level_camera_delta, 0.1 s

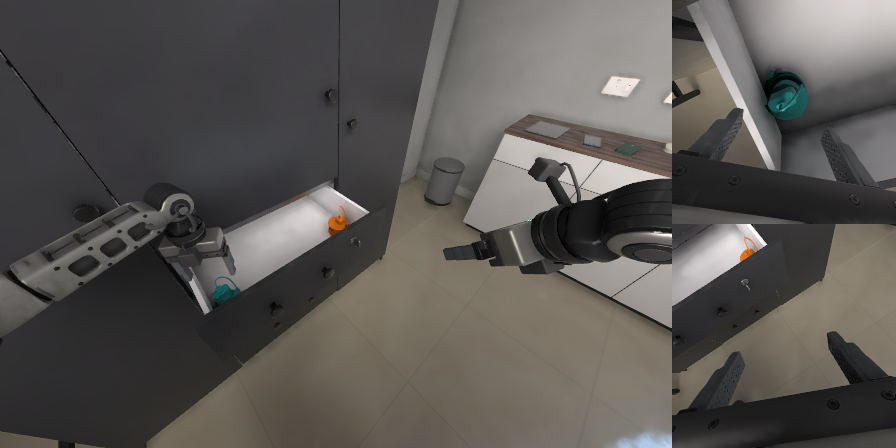R 244 302 278, -20 79 58, 94 0 33, 94. L -303 465 342, 0 100 0, 98 0 18, 89. Base. Head 6 42. Camera 623, 0 67 74, 100 0 0

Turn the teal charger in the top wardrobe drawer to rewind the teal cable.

R500500500 L500500500500552500460 B500500500 E500500
